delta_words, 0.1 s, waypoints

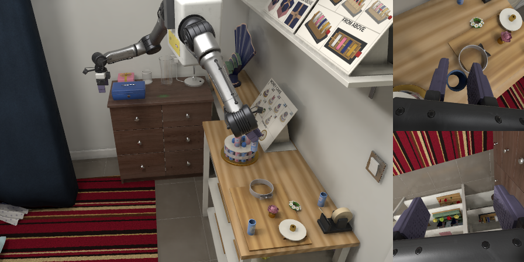R -562 857 1816, 0 100 0, -6 0 100, 94. L 285 854 1272, 62 66 -42, -56 0 -83, 30. Base. Camera 1098, 0 54 84, 100 0 0

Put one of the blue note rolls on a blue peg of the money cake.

R right 0 L left 6 up 19 away 79 cw 2 close 8 B500501500
